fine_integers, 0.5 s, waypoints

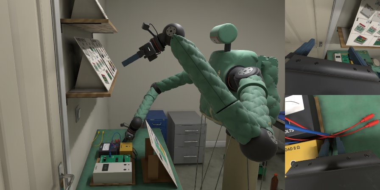R 682 -348 28, 52 -11 -85, -21 -98 0, 24. L 768 338 722, 78 -37 -50, -40 -91 4, 110. Base. Camera 958 1260 793, -26 -94 -22, -97 26 0
68212,-34812,2795,29496,-3060,8467,2365,76761,33835,72245,24852,-4915,14106,11000,0,0,0

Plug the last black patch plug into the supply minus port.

68147,-34955,1488,29491,-3063,8467,2365,76695,33840,72286,24856,-4915,14102,11000,-2,-4,-5
